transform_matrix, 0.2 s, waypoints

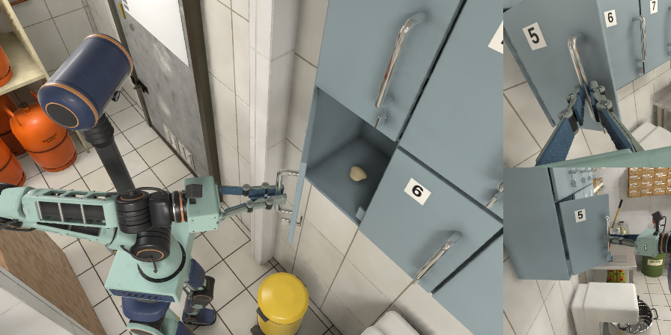R 366 -20 1519, 95 30 -8, 30 -95 -1, 11. Camera 365 -442 2151, -7 61 -79, 99 11 0
matrix: 0.079 0.298 0.951 0.366 0.019 -0.955 0.297 -0.020 0.997 -0.005 -0.081 1.519; gripper: 0.011

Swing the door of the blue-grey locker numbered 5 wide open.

matrix: 0.080 0.277 0.957 0.334 0.022 -0.961 0.276 -0.005 0.997 -0.001 -0.083 1.521; gripper: 0.000
